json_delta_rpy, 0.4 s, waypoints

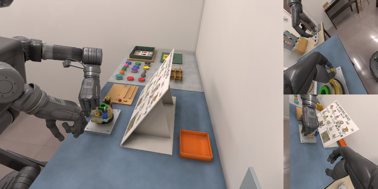R 431 -289 163, 0 1 -100, 83 56 0, 22, tips 15 28 125, 24 65 125, 6 65 126, -10 40 66, -21 39 59. L 426 -67 80, 1 0 -100, 1 100 0, 1, tips 15 -36 124, 16 -60 125, 7 -45 63, -10 -43 56, -22 -42 51. Base. Camera 619 -703 533, 2 87 -50, 100 -1 3

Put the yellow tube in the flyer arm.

{"right": {"position": {"x": 0.5, "y": 0.7, "z": 0.0}, "thumb": {"thumb_x": 0.2, "thumb_y": 0.1, "thumb_z": 0.0}, "index": {"index_x": -0.1, "index_y": -0.3, "index_z": 0.3}, "ring": {"ring_x": -0.1, "ring_y": 0.1, "ring_z": -0.9}, "little": {"little_x": 0.1, "little_y": -0.1, "little_z": -0.3}}, "left": {"position": {"x": 0.1, "y": 0.1, "z": -0.9}, "rotation": {"roll": -0.2, "pitch": -0.2, "yaw": -0.7}, "grip": 0.07, "thumb": {"thumb_x": 0.0, "thumb_y": 3.4, "thumb_z": -0.1}, "index": {"index_x": -1.0, "index_y": -3.9, "index_z": 0.0}, "middle": {"middle_x": 0.0, "middle_y": 0.0, "middle_z": -0.1}, "ring": {"ring_x": -0.1, "ring_y": 0.6, "ring_z": 0.1}, "little": {"little_x": 0.4, "little_y": 0.0, "little_z": 0.1}}, "base": {"forward": 0.0, "left": 0.1, "turn_left": 0.0}}
